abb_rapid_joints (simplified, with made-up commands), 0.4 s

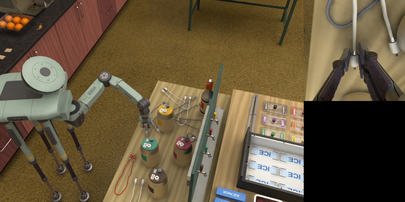R joints -59 103 94 106 74 76 -136, 717 14 38, 3 -14 -99, 100 1 2, 16. Torso joints 540. Base. Camera 772 -1304 1822, 0 67 -75, 100 -4 -4
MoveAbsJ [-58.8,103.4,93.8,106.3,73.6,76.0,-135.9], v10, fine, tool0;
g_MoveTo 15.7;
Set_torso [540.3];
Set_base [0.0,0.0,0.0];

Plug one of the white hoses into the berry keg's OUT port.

MoveAbsJ [-57.0,109.4,85.3,103.6,69.6,84.6,-130.3], v300, fine, tool0;
g_MoveTo 0.0;
